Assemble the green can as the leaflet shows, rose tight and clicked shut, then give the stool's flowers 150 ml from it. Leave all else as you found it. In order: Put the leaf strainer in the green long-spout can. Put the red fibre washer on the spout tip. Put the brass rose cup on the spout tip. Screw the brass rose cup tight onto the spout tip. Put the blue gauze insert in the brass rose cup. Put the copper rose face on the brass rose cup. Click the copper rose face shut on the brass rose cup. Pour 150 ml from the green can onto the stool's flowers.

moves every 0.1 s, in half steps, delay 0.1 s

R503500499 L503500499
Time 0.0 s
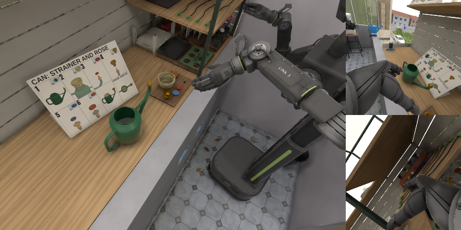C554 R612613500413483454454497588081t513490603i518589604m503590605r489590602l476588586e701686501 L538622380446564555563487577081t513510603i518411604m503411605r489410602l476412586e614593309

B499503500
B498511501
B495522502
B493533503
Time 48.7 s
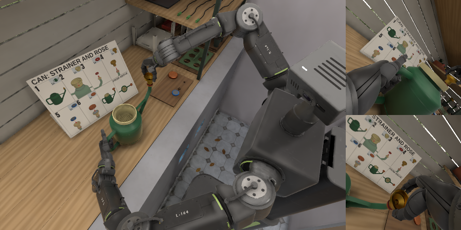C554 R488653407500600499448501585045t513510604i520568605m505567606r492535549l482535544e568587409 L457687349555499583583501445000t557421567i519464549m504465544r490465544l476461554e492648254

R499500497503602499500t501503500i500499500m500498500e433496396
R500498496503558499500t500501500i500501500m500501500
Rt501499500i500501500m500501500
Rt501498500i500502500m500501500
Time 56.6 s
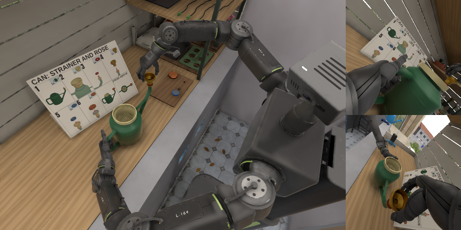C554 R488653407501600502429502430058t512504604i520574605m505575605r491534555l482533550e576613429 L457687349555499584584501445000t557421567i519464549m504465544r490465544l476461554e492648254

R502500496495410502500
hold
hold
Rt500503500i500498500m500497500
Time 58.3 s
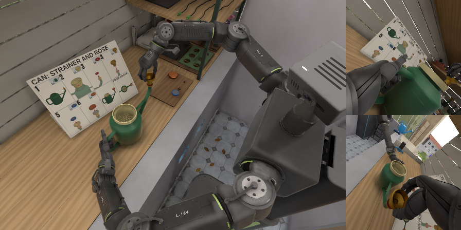C554 R488653407501600501416502446045t512511605i520568605m505567605r492534550l482534545e579609430 L457687349555499583583501445000t557421567i519464549m504465544r490465544l476461554e492648254

R504500497499630502500t501506500i500497500r500501499
R502502496499630502500t501505500i500498500m500499500
R501502498501630503500t502504500r500501501l500500501e477422442
R501500498501630503500t503505500r500500502l500500502e457452441
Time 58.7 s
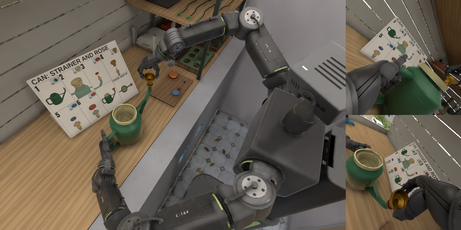C554 R488653407502600499402502520046t511510605i520568605m505568605r492535550l482534545e581593424 L457687349555499583583501445000t557421567i519464549m504465544r490465544l476461554e492648254

R500500500504632502500t504509499i499497499m500497499r500500501
R500500500502632501500t504511499i499496500m500495499r500500499l500500499e428476418
R498500499504632500500i499495500e419480405
R498500499504632500500t503510499i500496500r500500498e416494398
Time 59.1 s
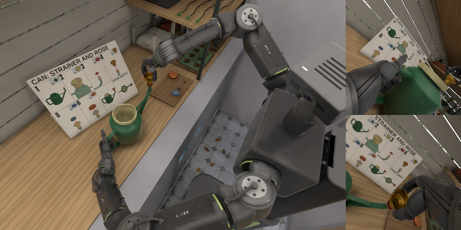C554 R488653407500600499445501584045t512510604i520568605m505567605r492535550l482534545e570588412 L457687349555499583583501445000t557421567i519464549m504465544r490465544l476461554e492648254

R501500498503626499500t502507500i500497500m500497500e418496386
R501500498503588499500t501502500i500499500m500499500r500500501e444496406
R499498497503546499500t500499500i500501500m500501500r500500501l500500501
Rt500499500i500502500m500502500
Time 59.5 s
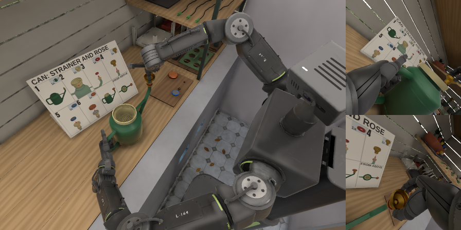C554 R488653407500600500500500600047t512509605i520569606m505568605r492535550l482534545e560587396 L457687349555499583584501445000t557421567i519464549m504465544r490465544l476461554e492648254

Rt500498500i500502500m500502500
Rt500498500i500503500m500502500
Rt501495500i500505500m500505500r500500501l500500501
Rt501496500r500499502l501499502
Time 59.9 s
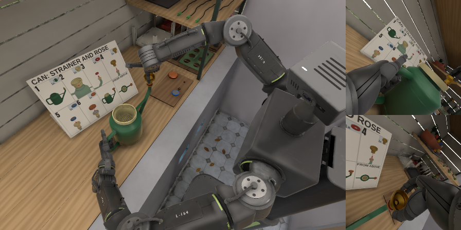C554 R488653407500600500501500600053t512507605i520572606m505571605r492535550l482534546e559587395 L457687349555499584584501445000t557421567i519464549m504465544r490465544l476461554e492648254

Rr500499504l501499503
Rl501499503
R503500499500492500500m501501500r500500503
R503500499500456500500
